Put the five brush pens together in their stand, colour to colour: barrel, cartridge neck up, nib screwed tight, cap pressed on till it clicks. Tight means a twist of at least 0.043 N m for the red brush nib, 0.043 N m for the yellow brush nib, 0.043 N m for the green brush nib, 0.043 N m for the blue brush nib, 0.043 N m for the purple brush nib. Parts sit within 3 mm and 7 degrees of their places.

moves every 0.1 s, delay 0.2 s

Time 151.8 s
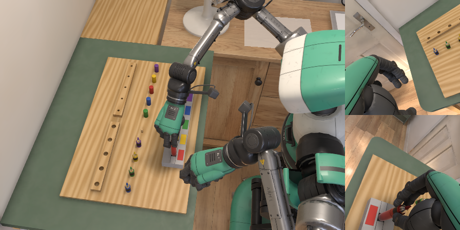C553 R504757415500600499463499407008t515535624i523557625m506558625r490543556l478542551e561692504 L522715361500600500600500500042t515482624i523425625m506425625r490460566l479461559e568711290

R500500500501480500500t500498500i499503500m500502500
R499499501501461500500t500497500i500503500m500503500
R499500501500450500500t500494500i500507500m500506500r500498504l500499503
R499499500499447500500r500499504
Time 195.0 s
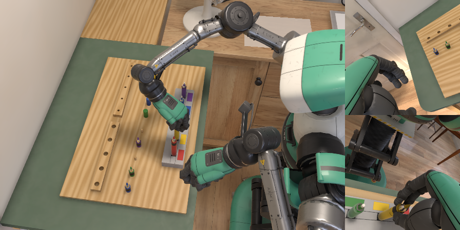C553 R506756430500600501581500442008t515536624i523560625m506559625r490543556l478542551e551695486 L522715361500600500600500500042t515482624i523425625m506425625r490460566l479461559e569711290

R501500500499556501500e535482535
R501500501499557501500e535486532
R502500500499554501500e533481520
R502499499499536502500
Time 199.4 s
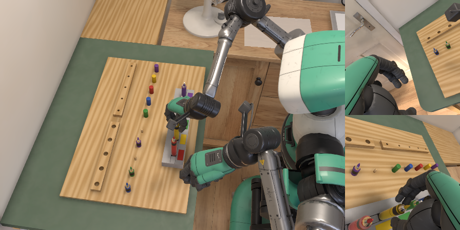C553 R506756429500600501440499580024t515528625i523566626m507567625r490540566l479539560e556684483 L522715361500600500600500500042t515482624i523425625m506425625r490460566l479461559e568711290

R500499500t500505500i500494500m500495500
Rt500505500i500494500m500495500
Rt500502499i500498499m499500500
R500500500500503500500t501510496i499496498m499497498r500500499l500500499
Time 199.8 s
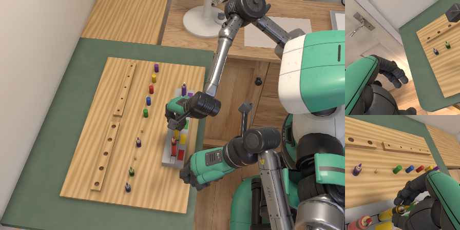C553 R506756430500600501437499578012t515533625i524559626m507561625r490540566l479539560e557684484 L522715361500600500600500500042t515482624i523425625m506425625r490460566l479461559e568711290

R500500500500521500500t502517494i499493497m499494497r500500497l500500497
R500499500500540500500t502521492i498490496m500491496l501500497
R500499499500550500500r500500497
R500500499500552500500m500491496r500500497l501501497e488511470
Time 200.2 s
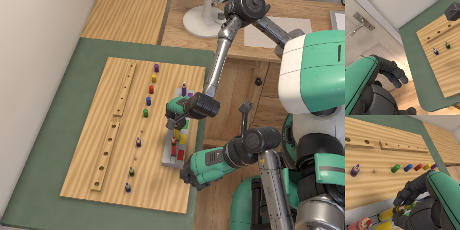C553 R506756430500600500446499584009t515535624i524558625m506560625r490540565l479539559e556685482 L522715361500600500600500500042t515482624i523425625m506425625r490460566l479461559e568711290

R500500500500553500500m499490496
R500499500500553500500t504518493r500500497
R500500500500553500500r500500497l500500498
R499500500499552500500e494513493
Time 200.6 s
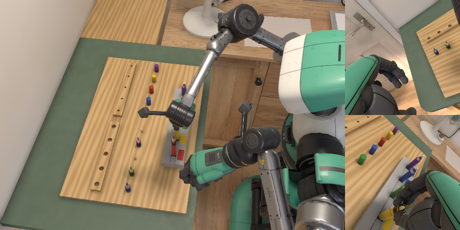C553 R506755430499600501516499599007t514537624i524557625m506560625r490540561l479540555e551689470 L522715361500600500600500500042t515482624i523425625m506425625r490460566l479461559e568711290

R499500501499552500500r500501497l500500498
R500499501499552500500
R500499501500553500500
R500500501500549500500r499501499l500501499
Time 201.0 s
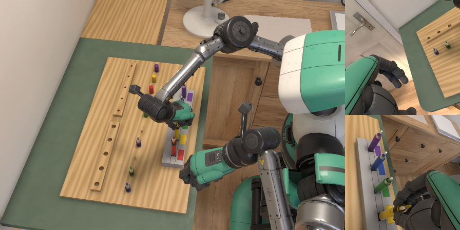C553 R506756430500600501579500562007t514537624i524557625m506560625r490540558l479540553e547695466 L522716361500600500600500500042t515482624i523425625m506425625r490460566l479461559e568711290

R500500501500532500500e502499515
R500500500499513500500
Ri498490497r500501499l500501499
hold
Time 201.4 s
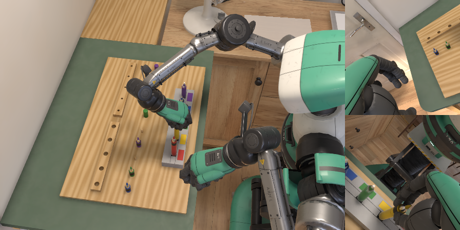C553 R506756430500600501600500503007t514537624i524557625m506560625r490542557l479541552e547698472 L522715361500600500600500500042t515482624i523425625m506425625r490460566l479461559e568711290

hold
hold
R501500501500522501500
R501500501500545501500
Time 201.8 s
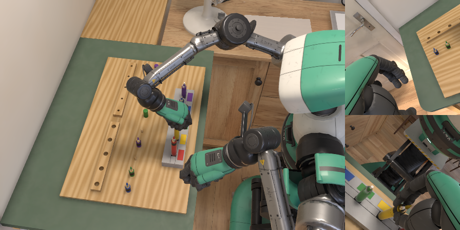C553 R506756430500600500600500501007t514537624i524557625m506560625r490542556l478542551e547697473 L522715361500600500600500500042t515482624i523425625m506425625r490460566l479461559e568711290

R501500503500556500500e513497548
R502500502499557500500t506518493r500501500
R502500501499558500500
R502499500499554500500
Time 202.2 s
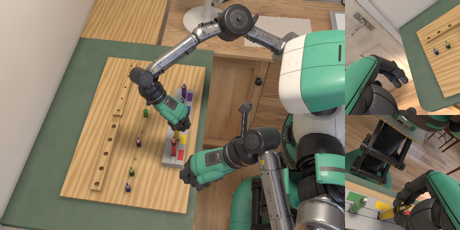C553 R506756430499600501589501454006t512537624i524556625m506560625r490542556l478542551e549696484 L522715361500600500600500500042t515482624i523425625m506425625r490460566l479461559e568711290

R501499500499535500500
R501499499499515500500t512518493i498494497m500488494
hold
Rt506518494i499498499m500487494
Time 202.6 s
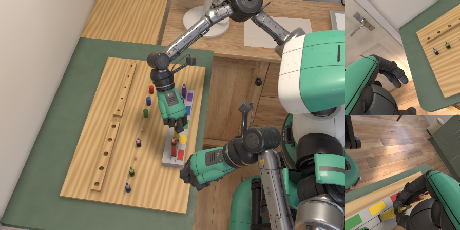C553 R507756431500600501539501408005t512537623i523552624m506562626r490543556l478542551e559692499 L522715361500600500600500500042t515482624i523425625m506425625r490460566l479461559e568711290

R500499500t504513496m499490496
R500499500500498500500t501504499i500499500m499496499
R500499500500497500500t499499500i500500499m499500500
R500500500500497500500t499499500i500501500m500501500
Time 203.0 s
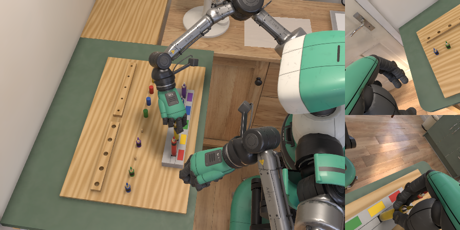C553 R507756430500600501537501407005t516537624i523553624m507562625r490543556l478542551e559691500 L522715361500600500600500500042t515482624i523425625m506425625r490460566l479461559e568711290

Rt500498500i500502500m500502500
Rt500498499i500503500m500502499
R501498500t500494500i500509501m500505500r500499501l500499501
R501494500t500488500i501515501m500510499r500500503
